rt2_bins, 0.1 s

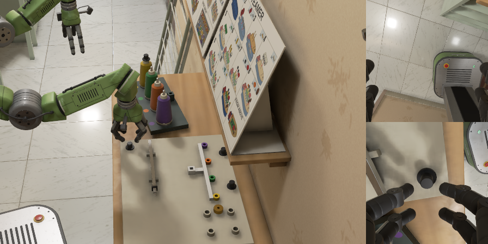R 484 -240 50, 7 15 -99, -90 43 0, 31, tips 18 -24 147, 18 23 146, -18 23 146, -18 -23 146. L 427 309 127, 0 0 -100, 0 -100 0, 126, tips 18 74 147, 18 -74 147, -18 -74 147, -18 74 147. Base. Camera 123 -1537 1144, 31 73 -61, 92 -38 1

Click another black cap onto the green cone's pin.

0 128 128 124 128 129 128 193 128 128 128 128 128 128 128 128 128 128 128 128 128 128 128 128 128 128 0 128 128 128 128 128 128 128 128 128 128 128 128 128 128 128
